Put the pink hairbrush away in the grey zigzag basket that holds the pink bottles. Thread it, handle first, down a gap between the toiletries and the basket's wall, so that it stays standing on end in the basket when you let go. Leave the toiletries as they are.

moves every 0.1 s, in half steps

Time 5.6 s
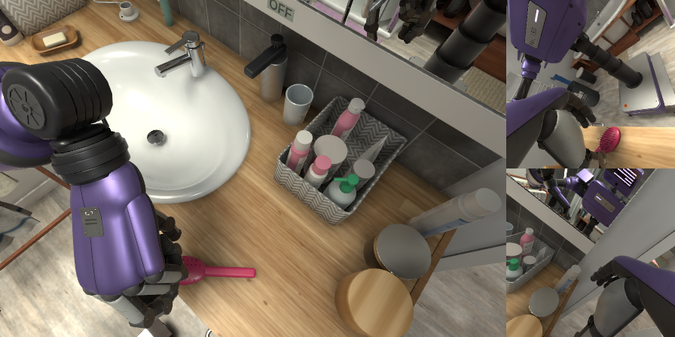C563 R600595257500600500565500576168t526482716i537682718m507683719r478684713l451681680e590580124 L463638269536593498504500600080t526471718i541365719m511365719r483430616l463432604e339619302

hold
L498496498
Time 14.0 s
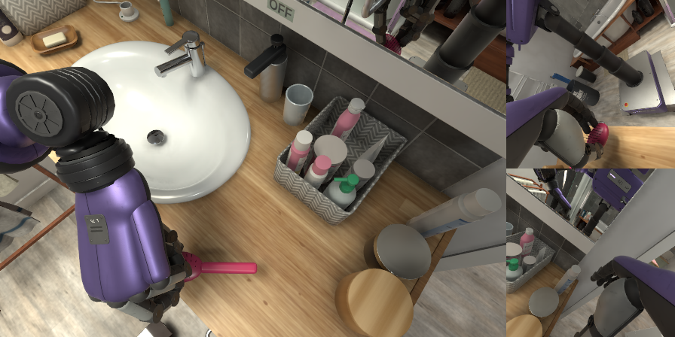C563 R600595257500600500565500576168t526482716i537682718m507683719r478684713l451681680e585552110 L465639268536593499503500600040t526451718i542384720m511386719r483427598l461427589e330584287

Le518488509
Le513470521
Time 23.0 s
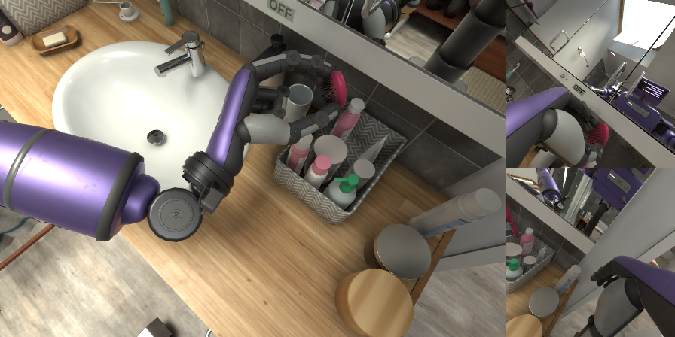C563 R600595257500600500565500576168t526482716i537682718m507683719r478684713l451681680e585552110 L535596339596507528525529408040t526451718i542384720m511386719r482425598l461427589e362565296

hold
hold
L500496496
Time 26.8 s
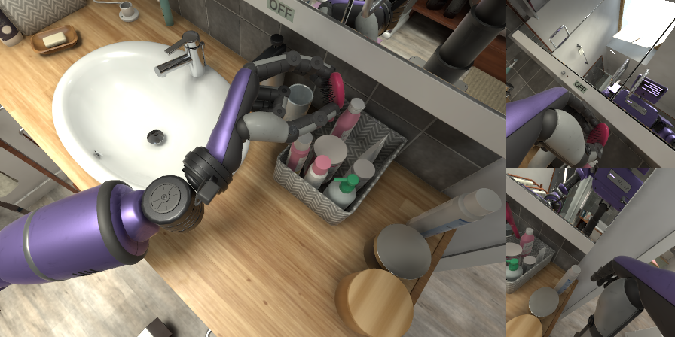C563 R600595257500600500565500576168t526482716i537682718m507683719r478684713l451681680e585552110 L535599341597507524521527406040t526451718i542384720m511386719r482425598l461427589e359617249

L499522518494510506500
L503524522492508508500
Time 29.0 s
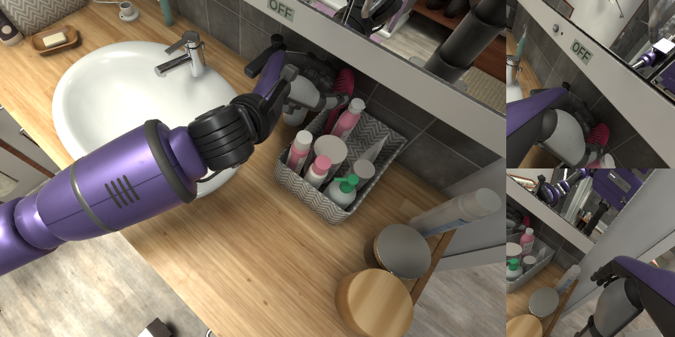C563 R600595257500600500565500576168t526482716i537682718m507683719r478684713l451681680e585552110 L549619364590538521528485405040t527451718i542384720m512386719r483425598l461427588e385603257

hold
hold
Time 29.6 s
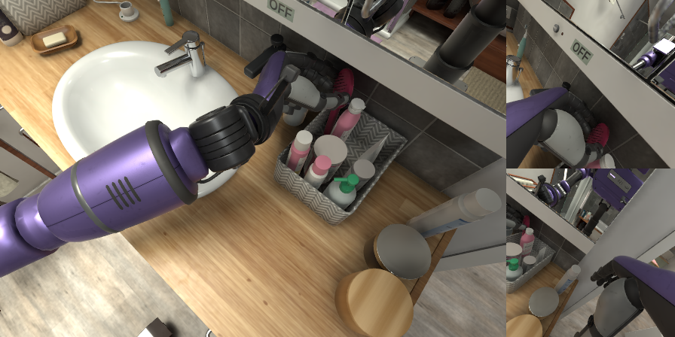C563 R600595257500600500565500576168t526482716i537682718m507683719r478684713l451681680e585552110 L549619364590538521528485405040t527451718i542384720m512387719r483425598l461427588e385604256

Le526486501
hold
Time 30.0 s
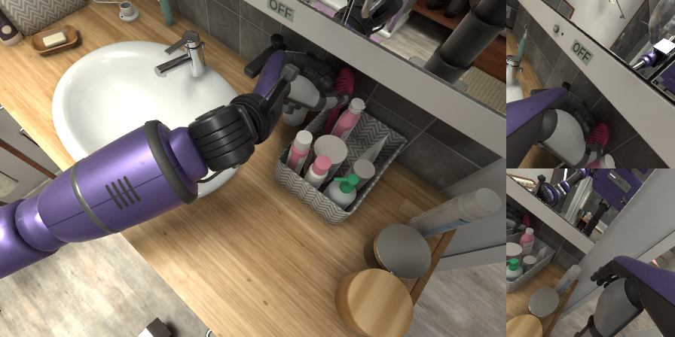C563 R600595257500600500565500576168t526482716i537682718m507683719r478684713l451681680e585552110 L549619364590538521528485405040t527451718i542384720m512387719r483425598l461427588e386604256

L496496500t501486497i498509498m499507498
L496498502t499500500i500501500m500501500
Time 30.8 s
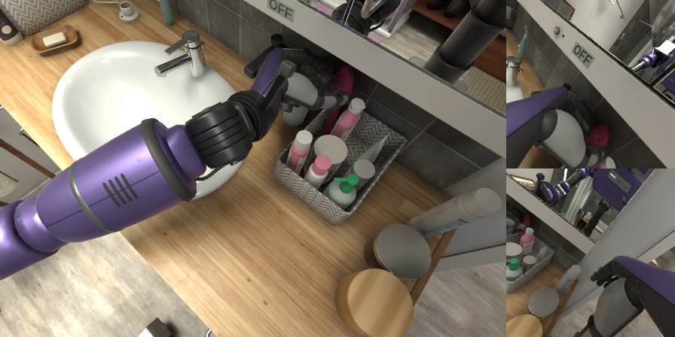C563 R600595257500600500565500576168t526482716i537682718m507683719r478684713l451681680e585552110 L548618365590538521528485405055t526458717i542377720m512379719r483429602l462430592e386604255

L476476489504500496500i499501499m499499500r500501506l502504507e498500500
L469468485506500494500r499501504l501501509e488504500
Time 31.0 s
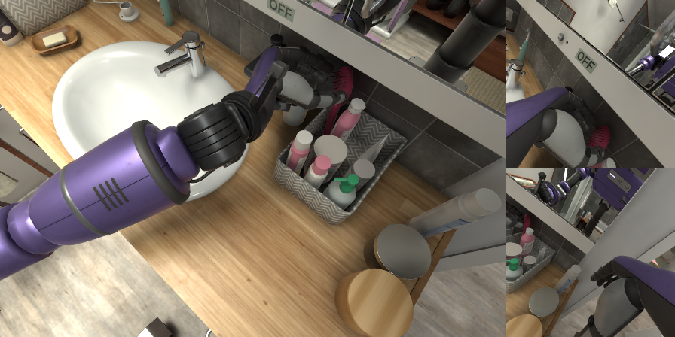C563 R600595257500600500565500576168t526482716i537682718m507683719r478684713l451681680e585552110 L545615363591536522528487405054t526458718i542377719m511378719r483427607l462431597e383606255

L461460481510500492500r499499506
L453462476512500490500r499499506l500499505
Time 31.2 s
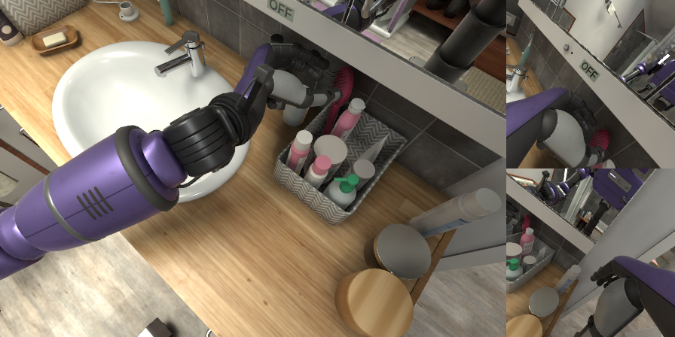C563 R600595257500600500565500576168t526482716i537682718m507683719r478684713l451681680e585552110 L542612362591534523528489405054t526458718i541378719m511378719r482429609l462432601e378609253

L447466470513502486500r500500504l501500503e450518502
L449470464515502485500r500501503e444516504
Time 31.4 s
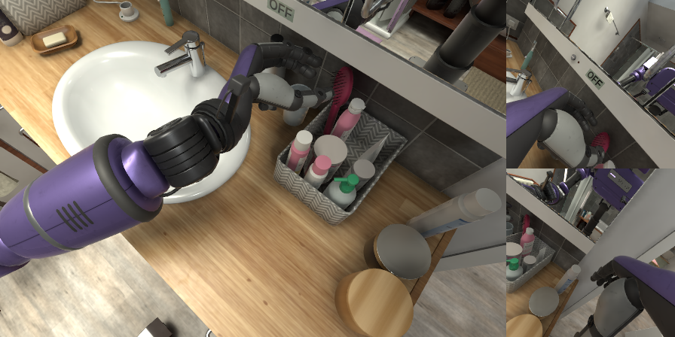C563 R600595257500600500565500576168t526482716i537682718m507683719r478684713l451681680e585552110 L536608359592529525528492404054t526458718i541378719m511378719r482427612l462431603e371612252

L455476468513502486500e460518491
L465482471510504488500r500501502
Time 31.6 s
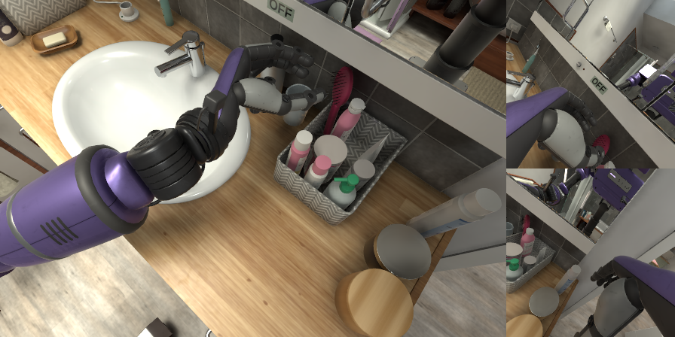C563 R600595257500600500565500576168t526482716i537682718m507683719r478684713l451681680e585552110 L530604355594523526528496404054t526458718i541378719m511378719r482428614l463432604e364615251

L473484479508502490500r500501502
L481488485506502492500
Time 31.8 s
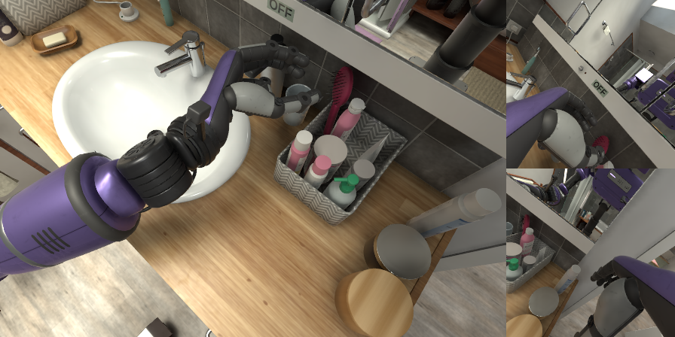C563 R600595257500600500565500576168t526482716i537682718m507683719r478684713l451681680e585552110 L527603353594520526527498404054t526458718i541378719m511378719r482429615l463432604e361617248

L488494492
L496496498502500498500
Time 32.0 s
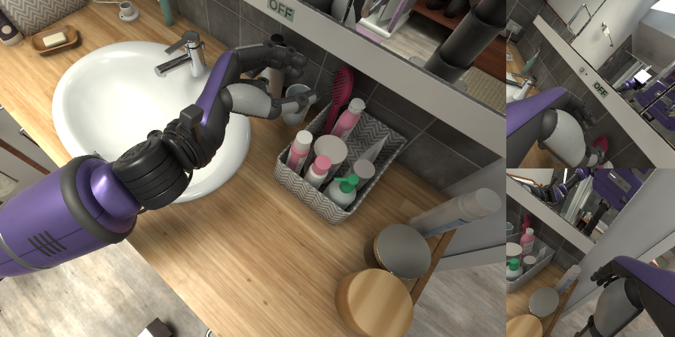C563 R600595257500600500565500576168t526482716i537682718m507683719r478684713l451681680e585552110 L526602352595519526527499404054t526458718i541378719m511378719r482429615l463432604e359618247

hold
L498498498
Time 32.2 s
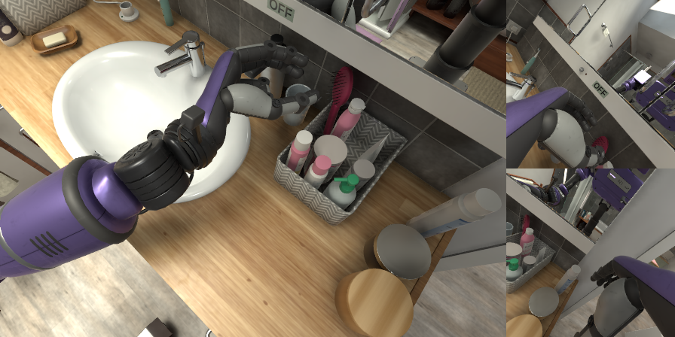C563 R600595257500600500565500576168t526482716i537682718m507683719r478684713l451681680e585552110 L527603352595519526527499404054t526458718i541378719m511378719r482429615l463432604e360618247

hold
hold
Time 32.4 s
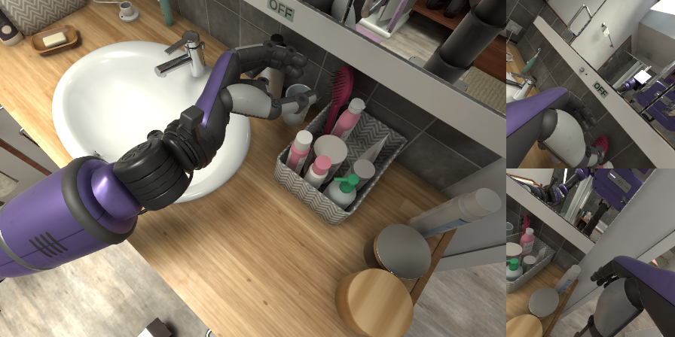C563 R600595257500600500565500576168t526482716i537682718m507683719r478684713l451681680e585552110 L526603352595519526527499404054t526458718i541378719m511378719r482429615l463432604e360618247

hold
hold
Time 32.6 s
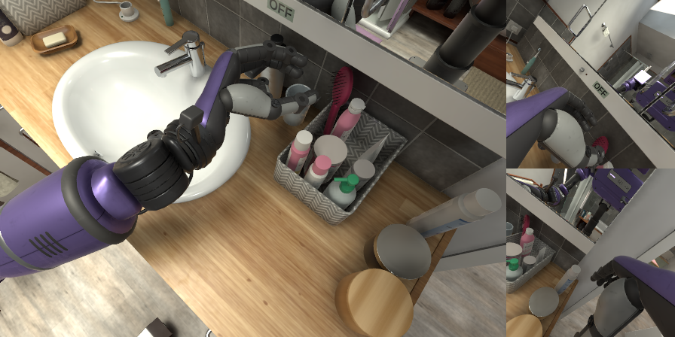C563 R600595257500600500565500576168t526482716i537682718m507683719r478684713l451681680e585552110 L526603352595519526527499404054t526458718i541378719m511378719r482429615l463432604e359618247

hold
hold
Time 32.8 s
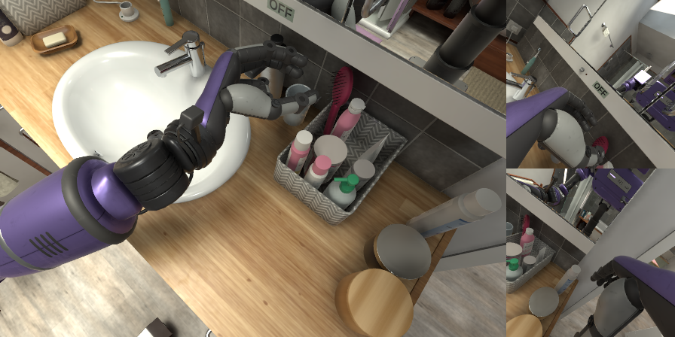C563 R600595257500600500565500576168t526482716i537682718m507683719r478684713l451681680e585552110 L526603352595519526527499404054t526458718i541378719m511378719r482429615l463432604e360618247

hold
hold
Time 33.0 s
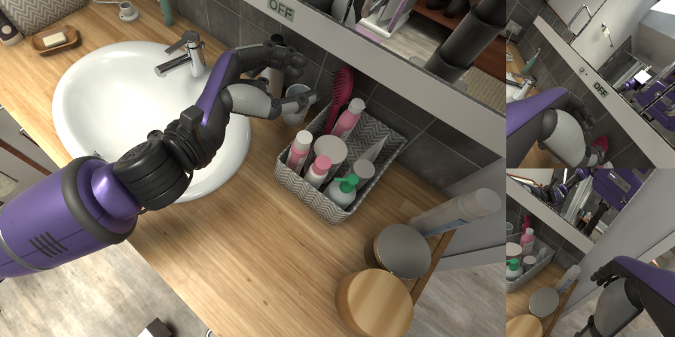C563 R600595257500600500565500576168t526482716i537682718m507683719r478684713l451681680e585552110 L526603352595519526527499404054t526458718i541378719m511378719r482429615l463432604e360618247

done
